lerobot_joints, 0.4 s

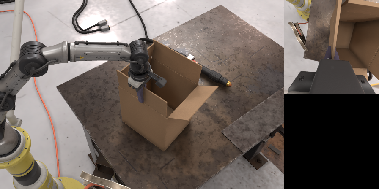R joints -19 31 6 63 3 77 -131, 499 182 276, 3 6 -100, 51 86 7, 4. Camera 607 -446 1127, -10 60 -79, 99 16 -1
{"j1.pos": -18.9, "j2.pos": 30.9, "j3.pos": 6.0, "j4.pos": 63.4, "j5.pos": 2.7, "j6.pos": 76.8, "j7.pos": -130.7, "grip.pos": 5}

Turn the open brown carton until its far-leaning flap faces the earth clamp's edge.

{"j1.pos": -24.1, "j2.pos": 25.3, "j3.pos": 8.1, "j4.pos": 69.8, "j5.pos": 1.2, "j6.pos": 72.8, "j7.pos": -108.7, "grip.pos": 1}
